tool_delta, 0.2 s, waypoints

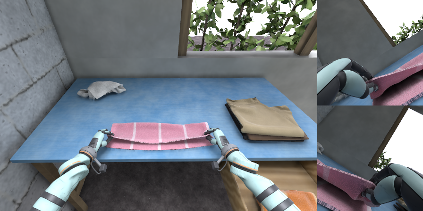R 217 536 449, -35 66 66, 0 -71 71, 0, tips 15 35 103, 18 42 104, 3 39 106. L -212 537 440, 34 66 67, 1 71 -71, 0, tips 13 -37 103, 18 -47 106, 2 -43 104. Base. Head 0 32. Camera 1377, 0 63 78, 100 0 0

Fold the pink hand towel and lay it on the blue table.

R500490500498500499500t505536475i498477485m502484490 L500512499502500501500t506464475i497530483m502510494 B500500500 E500497
